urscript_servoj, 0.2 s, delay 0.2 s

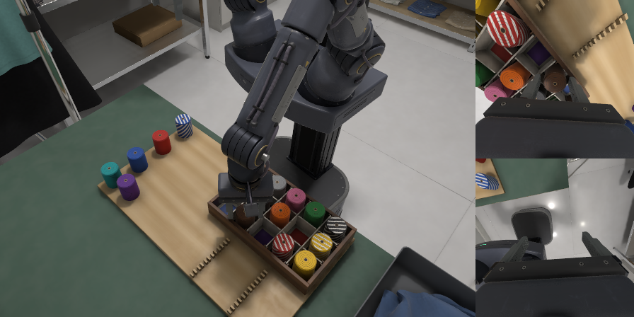R joints -10 -13 -13 121 -24 73 5, 281 -301 261, 0 0 -100, 0 -100 0, 110. L joints -10 43 -27 93 -2 44 41, 502 282 72, 0 0 -100, 76 -65 0, 57. Torso joints 502. Base. Camera 806 611 780, -43 -49 -76, -75 66 -1
servoj([-0.1762, -0.2340, -0.2210, 2.1116, -0.4206, 1.2713, 0.0891]) # right
rq_move(0) # right
servoj([-0.1732, 0.7463, -0.4764, 1.6162, -0.0386, 0.7752, 0.7114]) # left
rq_move(123) # left
set_torso([0.502])
set_base([0.000, 0.000, 0.0000])

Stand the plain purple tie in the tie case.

servoj([-0.1761, -0.2331, -0.2214, 2.1115, -0.4206, 1.2705, 0.0889]) # right
servoj([-0.2544, 0.7262, -0.5083, 1.5663, -0.0225, 0.8686, 0.7452]) # left
set_base([0.000, 0.000, -0.0001])
